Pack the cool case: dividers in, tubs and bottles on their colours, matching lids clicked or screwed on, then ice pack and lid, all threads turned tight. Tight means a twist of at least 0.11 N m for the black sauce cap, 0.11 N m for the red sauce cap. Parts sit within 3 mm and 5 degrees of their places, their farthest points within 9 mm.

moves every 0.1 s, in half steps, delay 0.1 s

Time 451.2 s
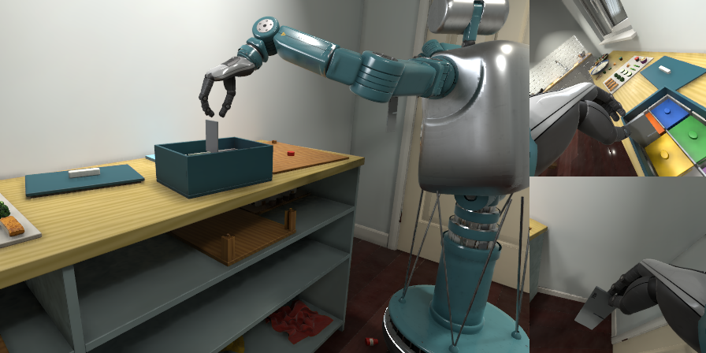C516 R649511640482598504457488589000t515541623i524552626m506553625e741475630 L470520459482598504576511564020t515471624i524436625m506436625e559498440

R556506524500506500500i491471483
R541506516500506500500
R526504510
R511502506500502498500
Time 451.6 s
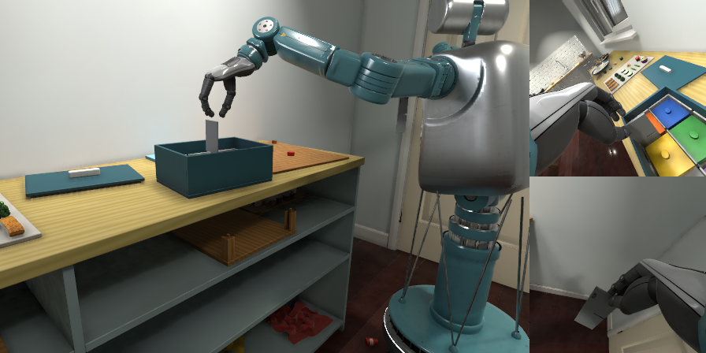C516 R661513645482598505461489592000t515541623i524552626m506553625e752481625 L470520459483598503576511564020t515471624i524436625m506436625e559499440

R504500501
hold
hold
hold
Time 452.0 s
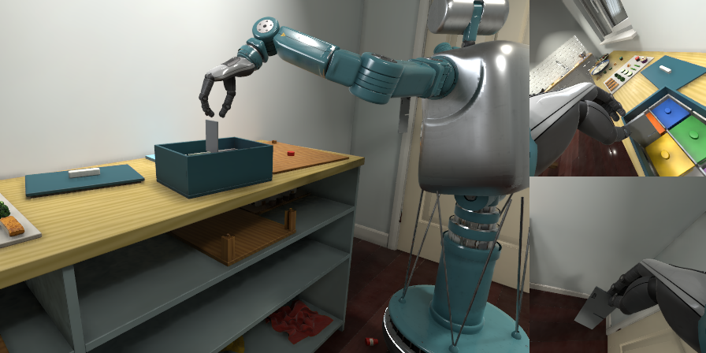C516 R663513646483598505462489592000t515541623i524552626m506553625e753482624 L470520459483598503576511564020t515471624i524436625m506436625e559499440

L498512500t500498500i500501500
L496524501502502500500t501491498i499504499m500504499
L496528501t500498500i500501500m500501500
L496526499t501490497i499505498m500505498
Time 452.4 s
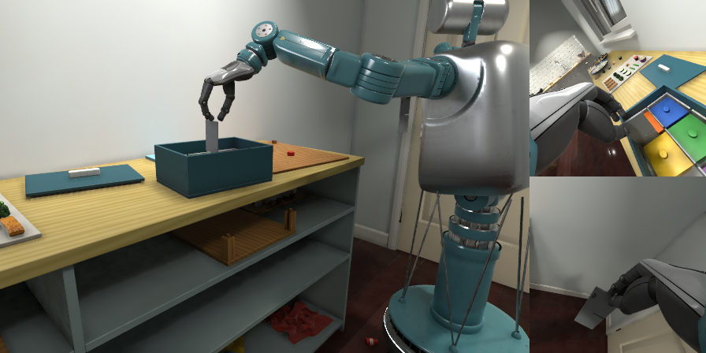C516 R663513646483598505462489592000t515541623i524552626m506553625e753482625 L469522459483598504577511563016t515468624i523437625m506436625e559499440

L498518500t499500501i501503501m500503501
L498510500t499500501
Lt499501502i501502501m500502501
Lt500498501i500506500m500504500
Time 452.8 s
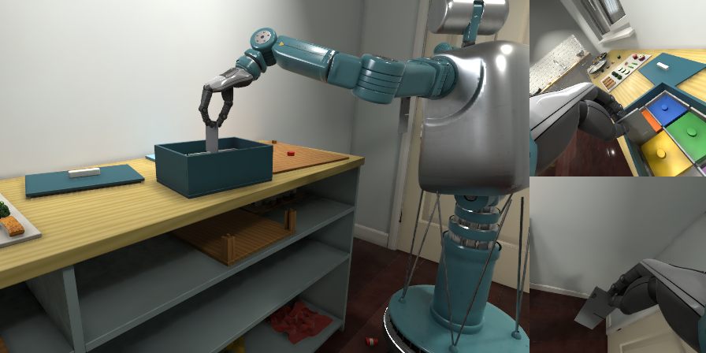C516 R663513646483598505462489592000t515541623i524552626m506553625e753482625 L469526459483598504577511563009t515465624i524441626m506440625e560499439

Lt500496500i500506500m500505500
Lt500495500i500506500m500505500
Lt500495500i500504499m500505500
Lt501495498i499505498m500502499
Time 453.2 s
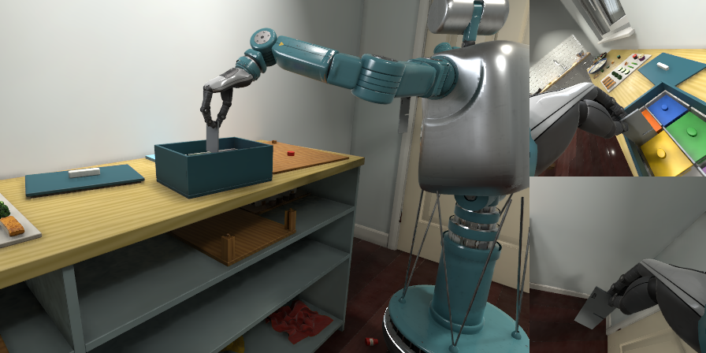C516 R663513646483598505462489592000t515541623i524552626m506553625e753482625 L469526459483598504577511563001t515462625i525446626m506446626e560499439

Lt503474488i496513494m499510494
Lt506458474i493522489m498519487
L500496500t508452465i492526485m498523484
L500490500t508454467
L500478500t508454467i492527485
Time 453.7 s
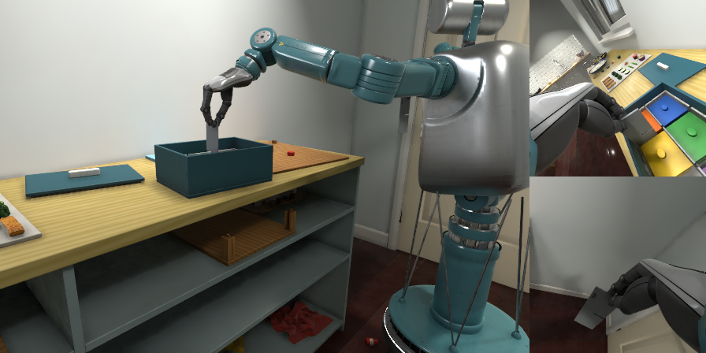C516 R663513646483598505462489592000t515541623i524552626m506553625e753482625 L469526459483598504577511563000t515459623i524448626m507447625e559499439

L500466500
L500454500
L500444500
L500434500
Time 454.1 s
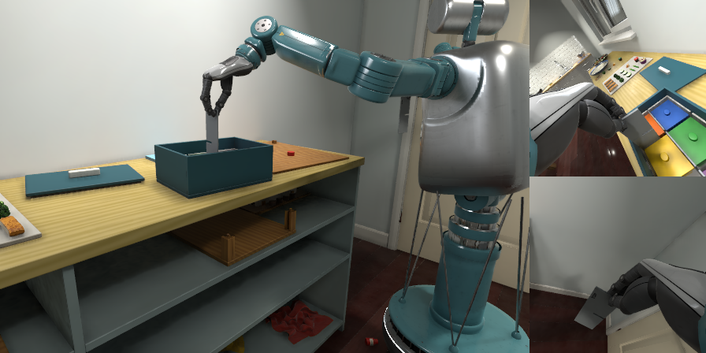C516 R663513646483598505462489592000t515541623i524552626m506553625e753482625 L469519459483598505577511563000t515459623i524448626m506447625e558498441

L500430500
L500430500
L500430500
L500438500
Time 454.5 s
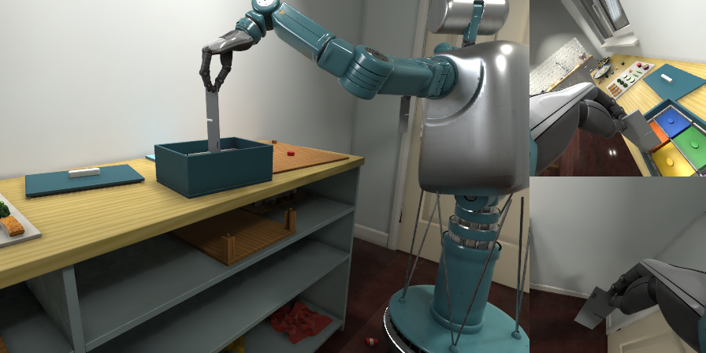C516 R663513646483598505462489592000t515541623i524552626m506553625e753482625 L469503459483598505577511563000t515459623i524448626m506447625e554496445

L500448500
L500466500
L500480500
hold
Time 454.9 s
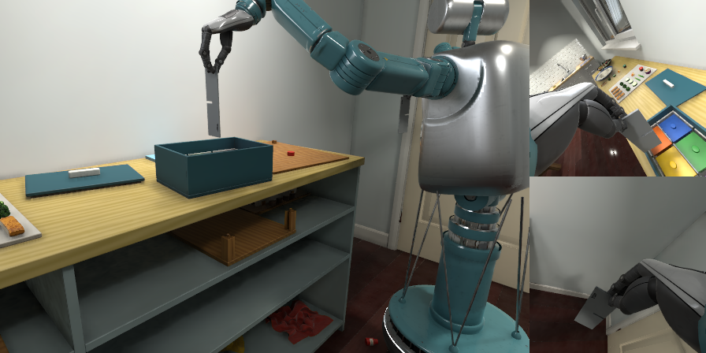C516 R663513646483598505462489592000t515541623i524552626m506553625e753482625 L469494459483598505577510563000t515459623i524448626m506447625e550493450

hold
hold
B500499502
B500497509
Rt510546467i491470482m498477485 B500493519
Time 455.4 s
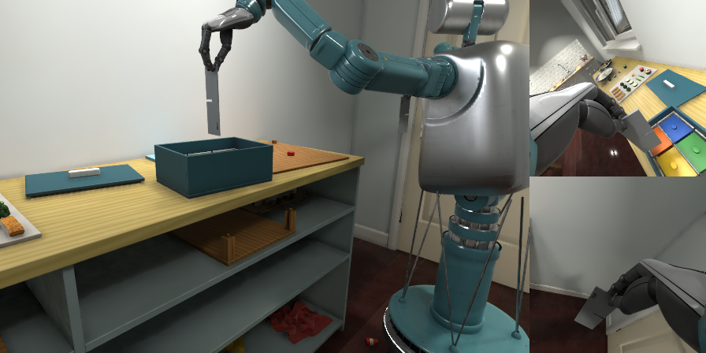C516 R663513646483598505462489592000t515541623i524552626m506553625e753482625 L469493459483598504577511563000t515459623i524448626m506447625e550493450

B500489529
B500486539
B500483548
B501479555
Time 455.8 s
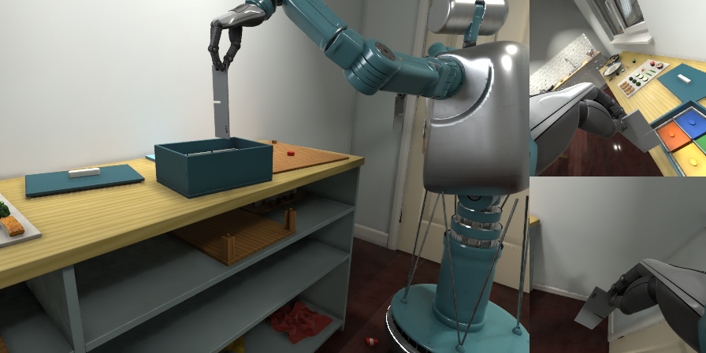C516 R655513647483598503454489588000t515541623i524552626m506553625e746482633 L477493444482598503571511569000t515459623i524448626m506447625e559493443

B501477562
B501475568
B501473572
B501472576
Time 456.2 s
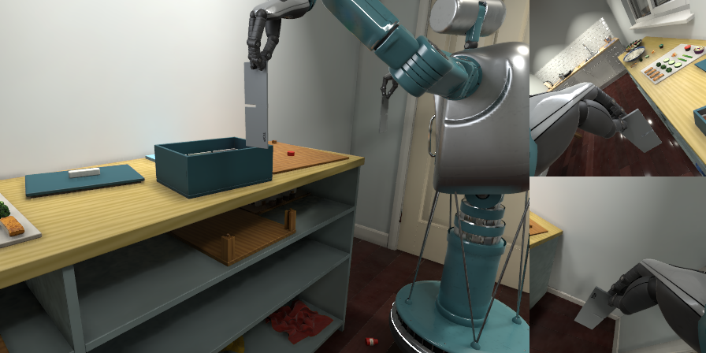C516 R637513647483598500439489578000t515541623i524552626m506553625e730482651 L500493415482598500557511581000t515459623i524448626m506447625e581493428

L500498502 B501472578
B502471579
B502471579
B501472577
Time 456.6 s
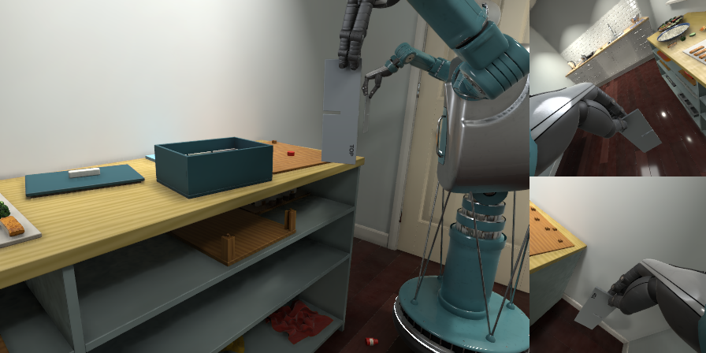C516 R615513642483598496422489562000t515541623i524552626m506553625e704482668 L537493384483598496536511593000t515459623i524448626m506447625e612493417

B501473573
B501475569
B501477564
B501479558
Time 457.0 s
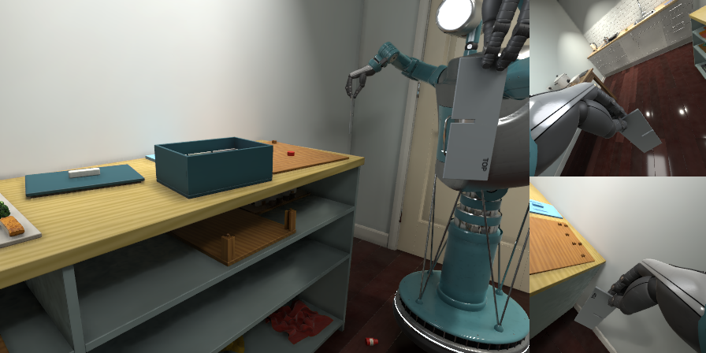C516 R598513634484598493411489545000t515541623i524552626m506553625e676482678 L573493366484598492517511598000t515459623i524448626m506447625e644493413

B500481550
B500484542
B500488533
B500492523
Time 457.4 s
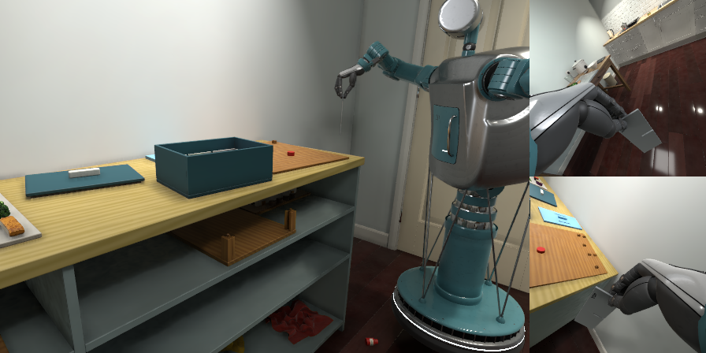C516 R583513625486598490404489528000t515541623i524552626m506553625e656482682 L608493356486598489499511599000t515459623i524448626m506447625e666493414

B500496513
hold
hold
hold
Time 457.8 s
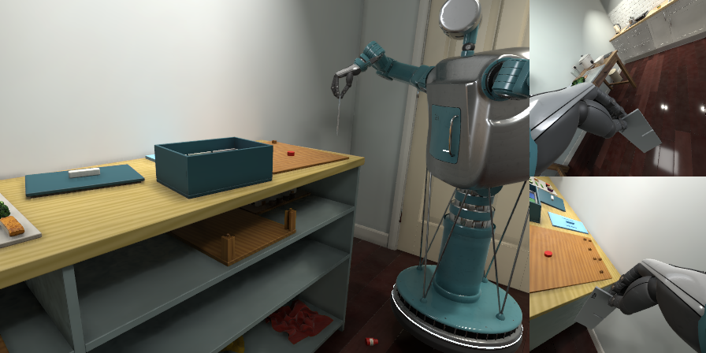C516 R580513621486598489403489523000t515541623i524552626m506553625e650482682 L618493354486598489494511599000t515459623i524448626m506447625e672493415

hold
R501510504500502500500 L500514512
R501522508498506498500 L500530524502500500500
R502538514498510498500 L502550540504498501500
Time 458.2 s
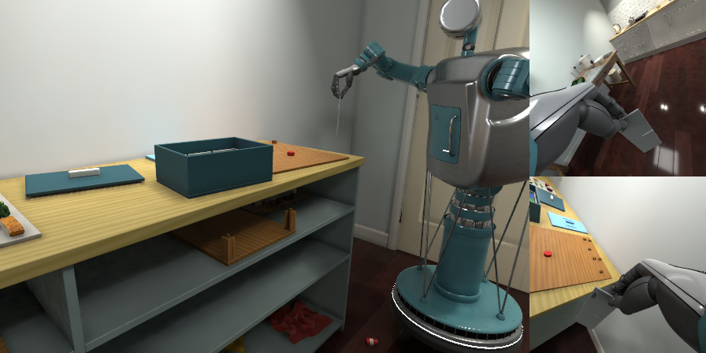C516 R580513621486598489403489523000t515541623i524552626m506553625e650482682 L617493355486598489494511599000t515459623i524448626m506447625e673493415

R501550518498514498500 L502564552506498501500
R501560522498516498500 L501576563506498501500
R502564524498518498500 L502584568506498501500
R502566524495518497500 L502588570507498503500
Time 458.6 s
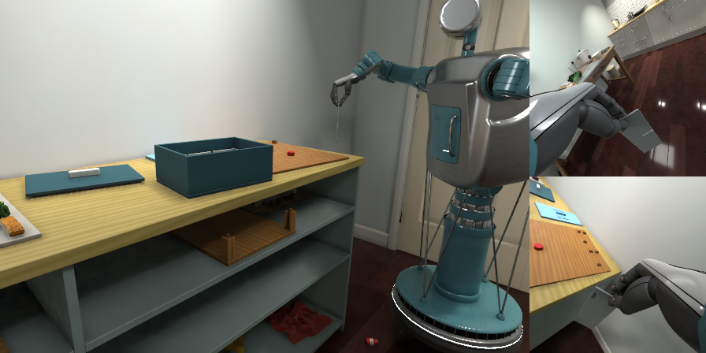C516 R580524625487598489406491532000t515541623i524552626m506553625e652486683 L617507365486599491492508599000t515459623i524448626m506447625e684496416

R502566524495518497500 L502588570509498503500e540518510
R502566524498518498500 L500588571508496501500e534518509
R502566524498518498500 L500586571508496501500e527514508
R502566524495518497500 L500586571508498501500e521508507
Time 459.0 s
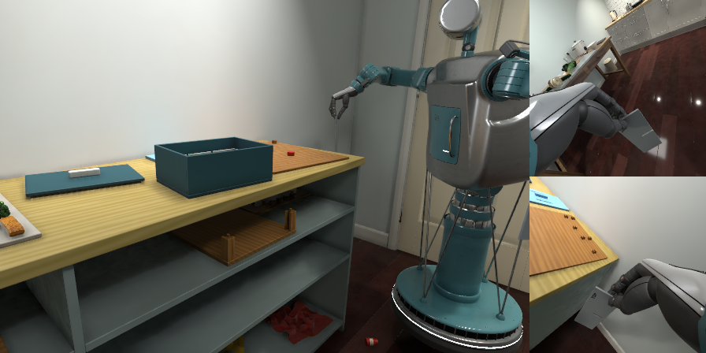C516 R581538630487598488411494545000t515541623i524552626m506553625e654491684 L618526380485599495490504599000t515459623i524448626m506447625e693500418

R502566524495518497500 L502586570508498501500e517506506
R502566524498518498500 L500588571506498501500e509506503
R502566524498518498500 L500588571507498503500
R503568520495518497500 L500586571509498503500
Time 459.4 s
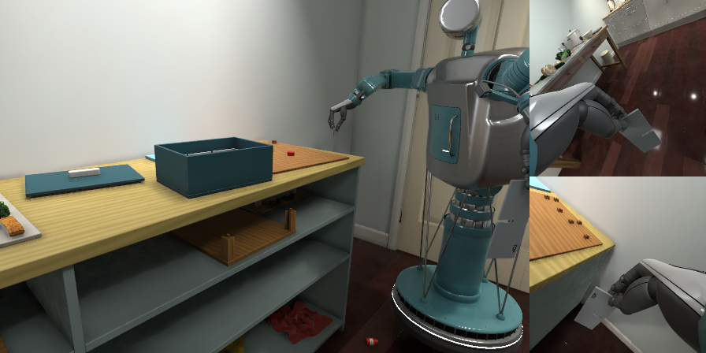C516 R581552635487598487417497556000t515541623i524552626m506553625e654494684 L618544396484599499488499599000t515459623i524448626m506447625e696501419

R506570515495518497500 L500586571508498501500
R515572504495520497500 L500586571508500501500
R523576492493520495500 L501586573508502501500e471506492
R527578488493520495500e464518487 L501584575508502501500t509455468i492528484m498524484e458504490
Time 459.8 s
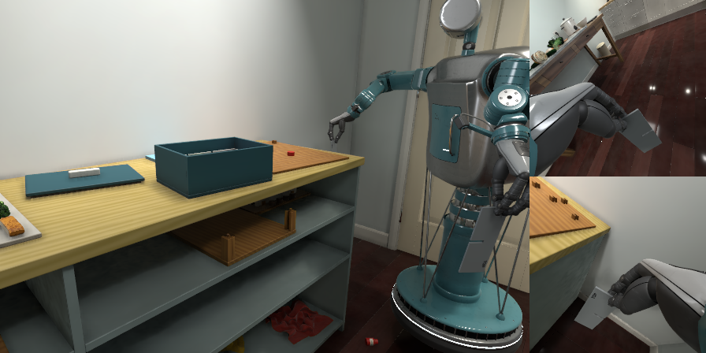C516 R583566638488598485426501567000t515541623i524552626m506553625e651497683 L618562411483598504487494599000t515459623i524448626m506447625e694500418

R525578488493520495500 L499584575508502501500e443502486
R524574486493522495500 L499582573508502501500e425490487
R528580486493522493500 L501584573508502501500e409492487
R526580486493520493500e473542482 L499584573508502501500e400502495
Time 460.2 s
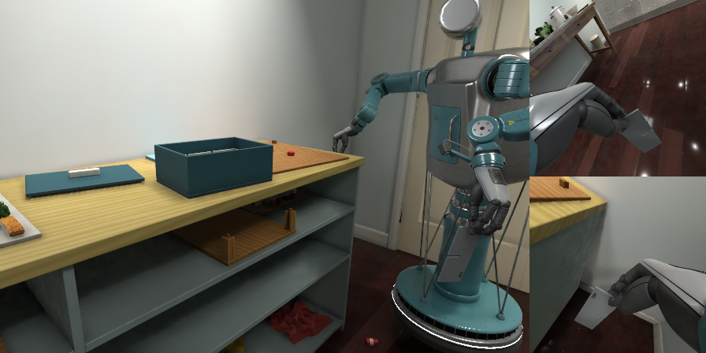C516 R588583635489598482437507577000t515541623i524552626m506553625e643502680 L619580426482598509489489599000t515459623i524448626m506447625e682500416

R525578488493520495500e479548481 L501584573510502500500e397520503
R527578488493522495500 L501584573510502500500e401534513
R525576488493520495500e483548480 L500582571508500499500e414552519
R521564489493516495500e494546485 L499570561506500499500e448564520
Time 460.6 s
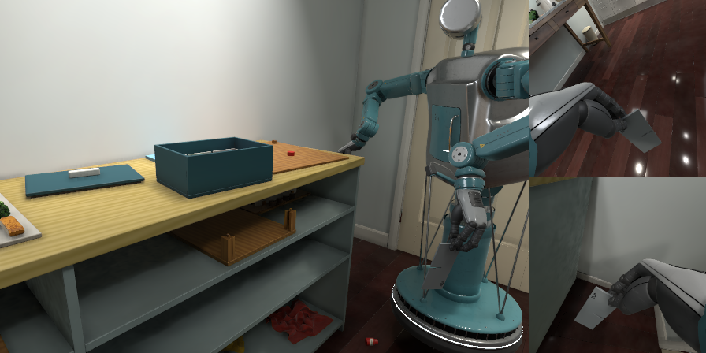C516 R594599632490597479450514585000t515541623i524552626m506553625e637511676 L619598442482597515491483598000t515459623i524448626m506447625e661503416

R519550491495514497500 L499556549506502501500e480564517
R515542492495512497500 L502548542506502501500e498560516
R515548492495512497500 L503554546e499570522
R521564491495516495500e503548481 L503568558506500499500e497582533
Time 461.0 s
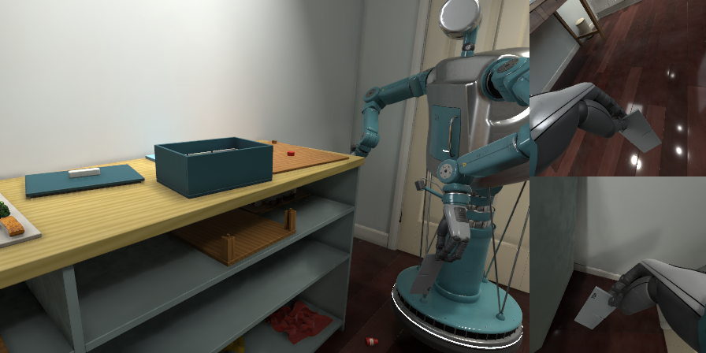C516 R597610630490597476459518589000t515541623i524552626m506553625e636519673 L618610452482597519491479597000t515459623i524448626m506447625e654517420

R528574482493520495500e511564478 L502580570508502501500e496590541
R531576465491520497500e518574471 L504580578508502501500e499590549
R535576448490520498500e525582464 L504578582508502501500e500586555
R537576438490520498500e534588456 L504574582510502500500e503580558
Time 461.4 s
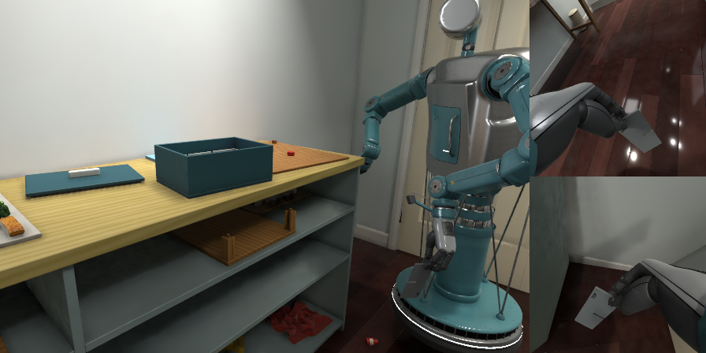C516 R603626626490596472472524593000t515541623i524552626m506553625e637531668 L619626468483595524492474596000t515459623i524448626m506447625e653535428

R539576434490520498500e541588449 L505574584510502500500e513578563
R538574432490520500500e548584444 L506572584508502501500e527578571
R540574431490518500500e555580437 L506572584508502501500e538576579
R540574429490518500500e561576432 L506574584510502500500e541570585
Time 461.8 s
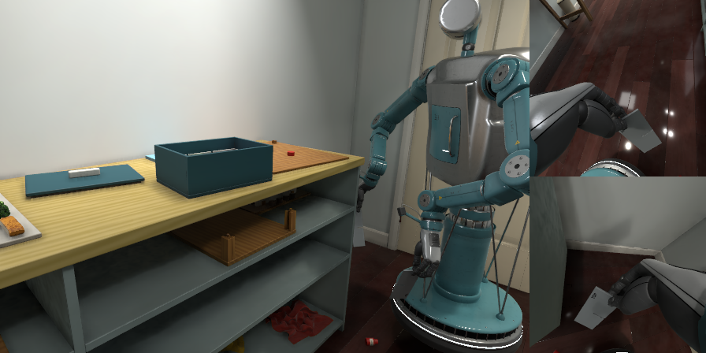C516 R609640614488594468485531594000t515541623i524552626m506553625e645549657 L620640483483594530493468595000t515459623i524448626m506447625e656552442

R540574431490518498500e562568426 L506572582508502501500e542564591
R539570434490518498500e563560422 L506568580508502501500e541554595
R534562442492518499500e559548424 L505562572508502501500e536542592
R529552451492514501500e550536430 L505552558506502501500e530530580
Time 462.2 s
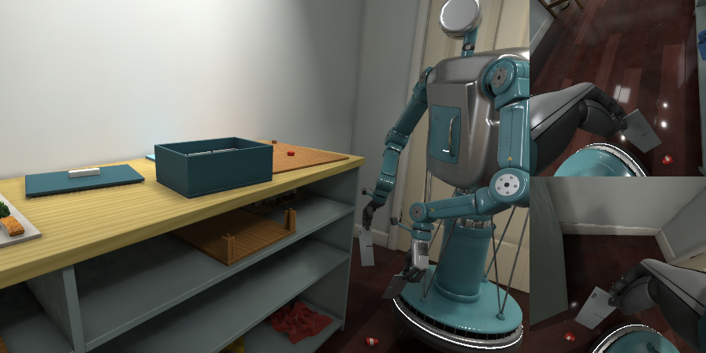C516 R618657597484591462499539592000t515541623i524552626m506553625e658564642 L622657503484592537494462592000t515459623i524448626m506447625e664565461

R521540463494510501500e538524444 L505540544504500501500e520520564
R514528474496508499500e526514460 L503526532502500502500
R510516484e515508476 L501516520502500502500
R503506493
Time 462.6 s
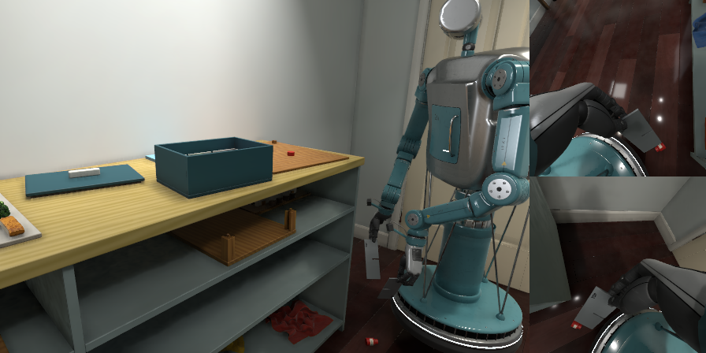C516 R623666589481589459508543590000t515541623i524552626m506553625e666569629 L623666513484590540495459591000t515459623i524448626m506447625e668570475

hold
hold
R500500500
L500500500
R500506500e508508497 L500506500
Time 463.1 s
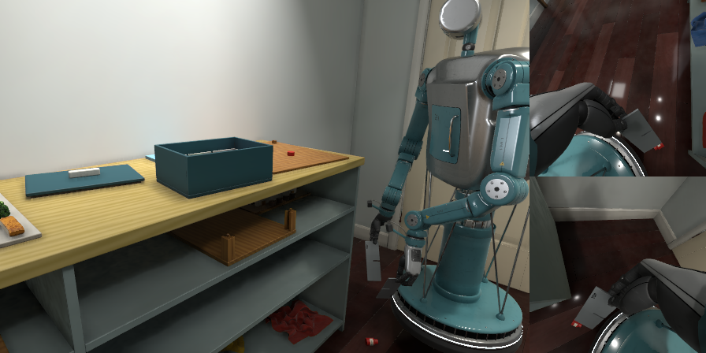C516 R623667588481589459508543590000t515541623i524552626m506553625e666570628 L622667514483590541495458591000t515459623i524448626m506447625e668570476

R502518500e517520491 L502518500e500516500
R504530499e523534489 L502530500500500498500e498528498
R502540500e523542489 L502540500e500540500
R500548500e518548485 L502548502e507546509
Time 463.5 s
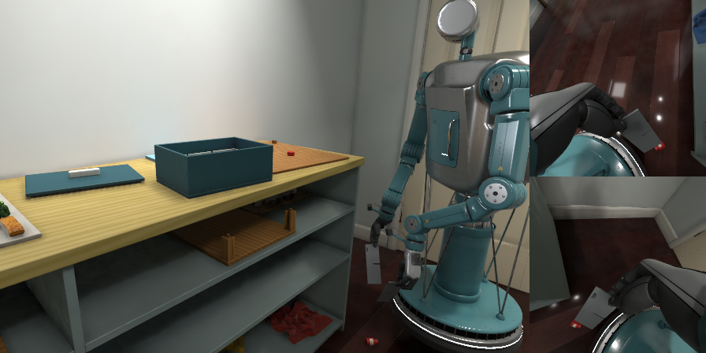C516 R624672588482589459508543590000t515541623i524552626m506553625e669573626 L623672514484590541495458591000t515459623i524448626m506447625e668573476

R502554500e510548484 L502554500e508548513
R502550502500500500500e503544493 L502550500e503544506
R502544500e498542500 L500544500e498542498
R500542500e496542503 L500542500e497542496
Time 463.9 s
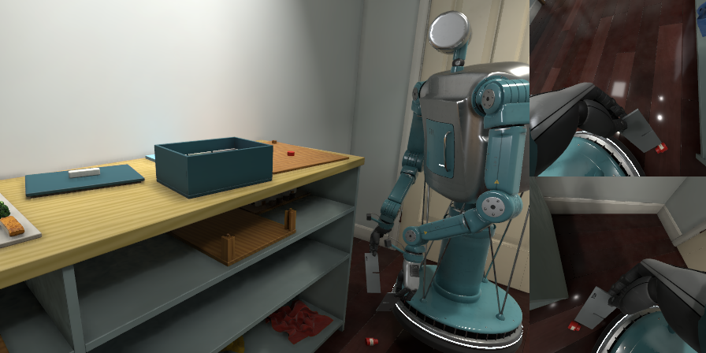C516 R624682588482589459508543590000t515541623i524552626m506553625e671583624 L624683514484590541495458591000t515459623i524448626m506447625e669583477

R500542500e498542500 L500542500500500500500e495542497
R500540500e504542499 L500540500e495542497
R500540498e505542495 L500540500e497542496
R500542500e505542495 L500542500e498542498
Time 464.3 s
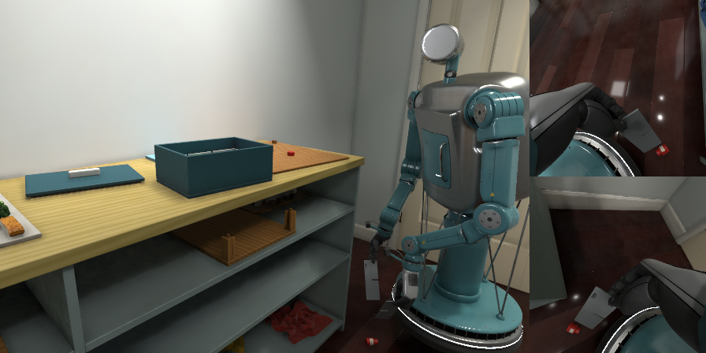C516 R624691588482589459508543590000t515541623i524552626m506553625e671592624 L624691514485590541495458591000t515459623i524448626m506447625e668592477

R500542500e502542498 L500542500e502542502
R500540500e500542500 L498540500e507542503
R498540500e498542502 L500542500t508455469e507542505
R498542502e496542503 L500542500e502542502
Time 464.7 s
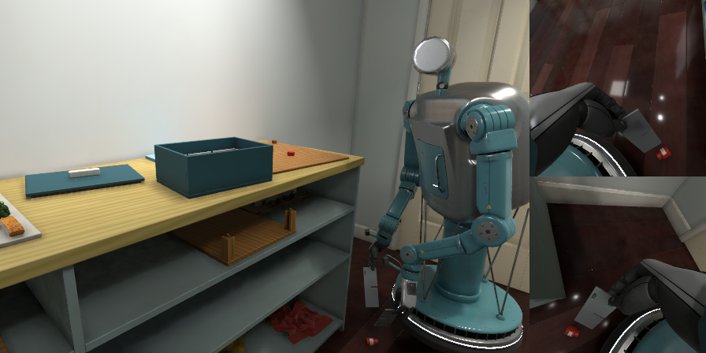C516 R624700588482589459508543590000t515541623i524552626m506553625e672601623 L623700514484590541495458591000t515459623i524448626m506447625e668601477

R498544502e494542503 L500542500e498542500
R498542500e494540503 L496542499e495540497
R496534499e500540502 L496536499500500502500e497540494
R496524499e512534498 L496524501e500536490
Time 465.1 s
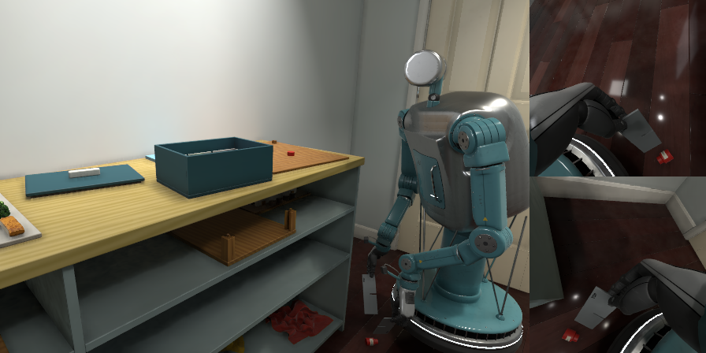C516 R624709588482589459508543590000t515541623i524552626m506553625e671609624 L623709514484590541495458591000t515459623i524448626m506447625e668609477

R498512500500500502500e515520494 L498512500e501522492
R498504500
hold
L500502500
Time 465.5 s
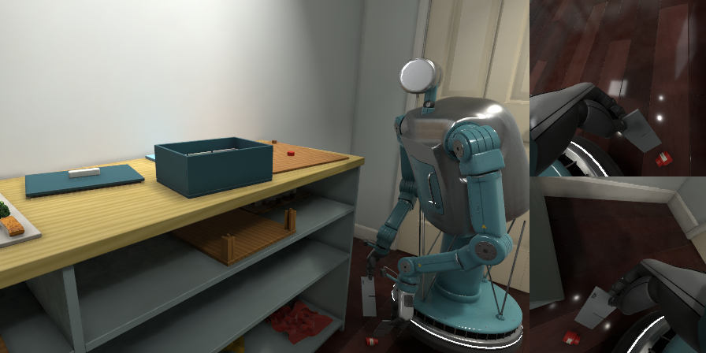C516 R623711588481589459508543590000t515541623i524552626m506553625e673614623 L622711514484590541496458591000t515459623i524448626m506447625e668614476

hold
hold
R501512496 L503512504
R502526490498502500500t511546467i491470482 L501526510
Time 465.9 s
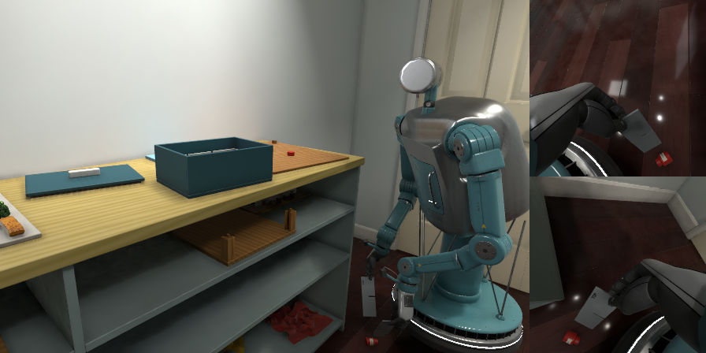C516 R623711588481589459508543590000t515541623i524552626m506553625e673614623 L622711514484590541495458591000t515459623i524448626m506447625e668614476

R501542482 L502544516502500502500
R503556477498500498500 L501556522
R502564473498500498500 L502564524
R502564473 L502564524502500500500
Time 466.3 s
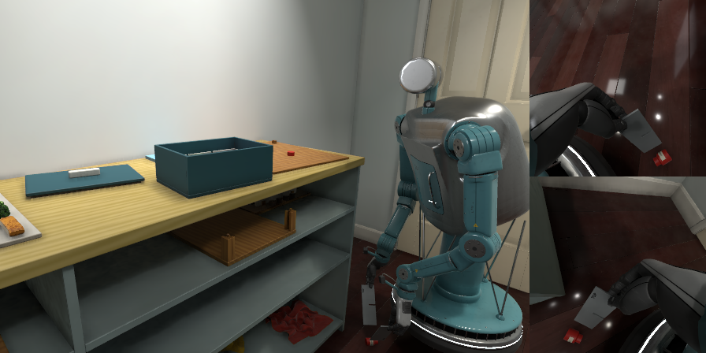C516 R624721584481589458508544589000t515541624i524552626m507553625e668616617 L623721518483589542496457590000t515459623i524448626m506447625e664616482

R502556475498502500500 L503556522
R503546479e440502448 L503546518
R504532485e445498460 L502532516
R501520492 L501520510
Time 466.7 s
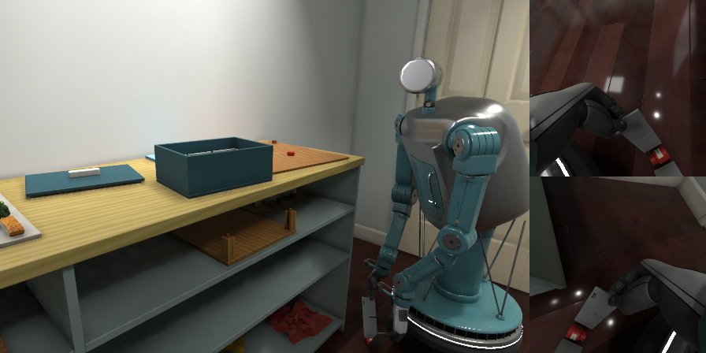C516 R624732578480588457509545589000t515541624i524552626m507553625e657617604 L623732523483589543496456590000t515459623i524448626m506447625e655617496

hold
hold
hold
R499502496500498498500 L500502500
R497502492 L499502504e483498507
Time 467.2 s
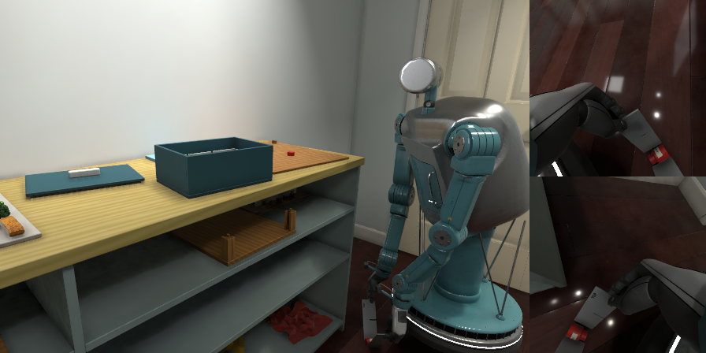C516 R624734578480588457509545589000t515541624i524552626m507553625e651616600 L623734524483589543496456590000t515459623i524448626m506447625e650616502

R497502490 L497502507e482498505
R499502494498500500500 L498502502502500500500e492500499
R499500496496500501500 L500502502506500499500i491528483e503502493
R500500500492500501500 L500500500508500499500
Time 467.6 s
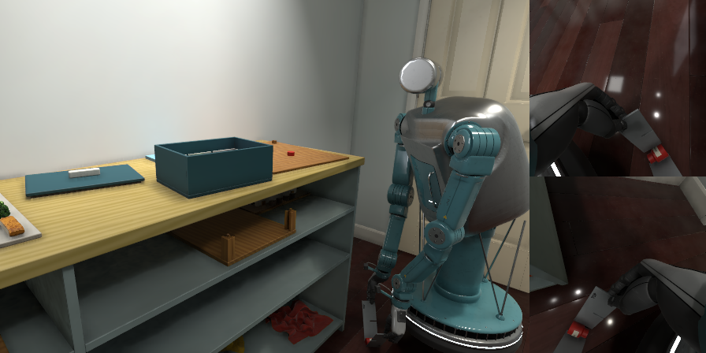C516 R624734576481588457509545589000t515541624i524552626m507553625e649616598 L623734524483589543496456590000t515459623i524448626m506447625e648616502

R502502502490500500500 L502500500508500499500
R500502502488500500500 L500500500510500500500
R500500502488500500500 L500502498512500500500
R500500500488500500500 L500502498514500500500
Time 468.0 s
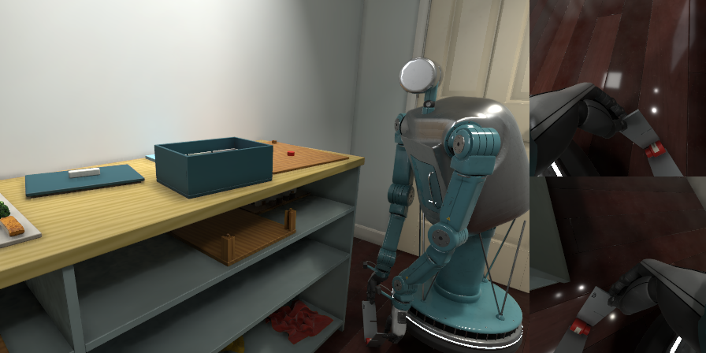C516 R623734576481585451509551586000t515541624i524552626m507553625e651617601 L623734525483586548495451587000t515459624i525449625m506447625e649617499

R500500502488500500500 L500500500512500500500
R500500502490500501500 L500500498510500500500
R500496502494500501500 L500496500
R500490500e508502523 L500490498
